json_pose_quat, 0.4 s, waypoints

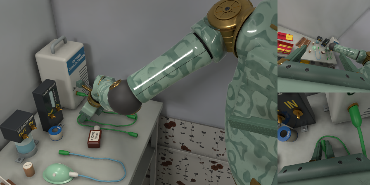R 282 -676 816, 31 -42 -85, -79 -61 1, 14. L 339 4 1274, 28 -92 -27, -87 -36 35, 110. Base. Camera 578 151 1580, -45 -66 -60, -82 57 -1
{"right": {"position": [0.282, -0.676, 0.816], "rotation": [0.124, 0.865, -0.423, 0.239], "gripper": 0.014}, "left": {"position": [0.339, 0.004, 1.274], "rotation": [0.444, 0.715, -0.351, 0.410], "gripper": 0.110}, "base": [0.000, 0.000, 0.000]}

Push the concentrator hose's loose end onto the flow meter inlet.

{"right": {"position": [0.277, -0.673, 0.845], "rotation": [0.125, 0.866, -0.423, 0.237], "gripper": 0.000}}
